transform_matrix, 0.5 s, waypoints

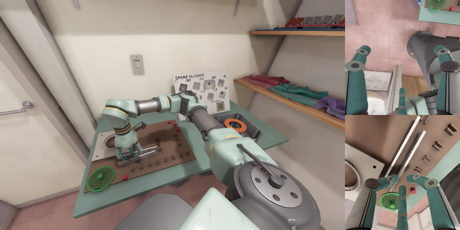R 454 -133 70, -1 0 -100, -92 38 1, 21, tips 0 -19 147, 16 9 146, -16 9 146. L 319 267 346, 0 0 -100, 22 -98 0, 142, tips 0 82 147, 71 -41 147, -71 -41 147. Base. Head -42 36. Camera 91 -57 527, 60 -54 -59, -67 -74 0
right matrix: -0.382 -0.924 -0.008 0.454 -0.924 0.382 -0.003 -0.133 0.006 0.006 -1.000 0.070; gripper: 0.021; thumb: 0.000 -0.019 0.147; index: 0.016 0.009 0.146; middle: -0.016 0.009 0.146
left matrix: 0.976 0.216 -0.003 0.319 0.216 -0.976 0.001 0.267 -0.003 -0.002 -1.000 0.346; gripper: 0.142; thumb: 0.000 0.082 0.147; index: 0.071 -0.041 0.147; middle: -0.071 -0.041 0.147
base: 0.000 0.000 0.000
head: -0.731 0.628

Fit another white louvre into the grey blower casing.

right matrix: -0.341 -0.940 0.005 0.456 -0.940 0.341 -0.001 -0.132 -0.001 -0.005 -1.000 0.034; gripper: 0.022
left matrix: 0.976 0.216 -0.003 0.319 0.216 -0.976 0.002 0.267 -0.003 -0.002 -1.000 0.346
